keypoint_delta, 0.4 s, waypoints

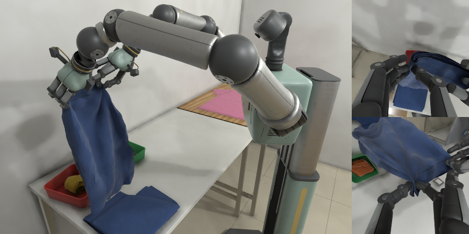R -254 247 823, -65 75 -11, -48 -51 -71, 1, tips 0 -4 144, 23 85 143, 0 15 146, -23 77 145. L -337 248 701, -58 73 37, 44 -11 89, 2, tips 0 10 145, 23 -15 147, 0 -10 146, -23 -15 147. Base. Camera 764, 0 41 91, 100 0 0

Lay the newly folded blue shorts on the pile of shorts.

R498527504497497497501501503t500522486i500503498m500464479r500501500 L498527503496501496500499504t500494498i500500500m500507497r500500500 B500500500
